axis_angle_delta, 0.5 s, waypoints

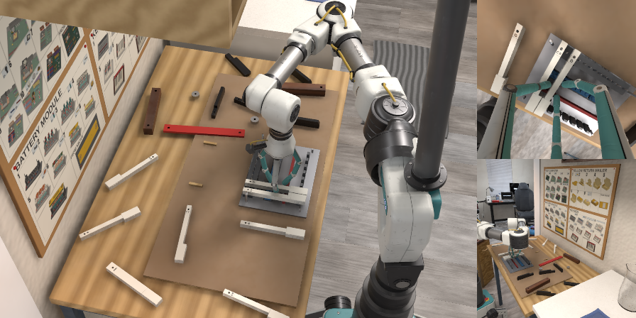R 308 -242 53, 1 3 -100, -19 -98 -3, 27, tips 0 -20 200, 17 10 199, -17 10 199. Base. Camera 367 888 1513, 3 -64 -77, -100 -3 -1

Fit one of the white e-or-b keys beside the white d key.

position: 1.1 7.2 3.5; rotation: -0.22 -0.30 -0.93 2.9; gripper: 2.8; thumb: 0.0 -0.1 0.0; index: 0.0 0.0 0.0; middle: 0.0 0.0 0.0
base: 0.0 0.0 0.0
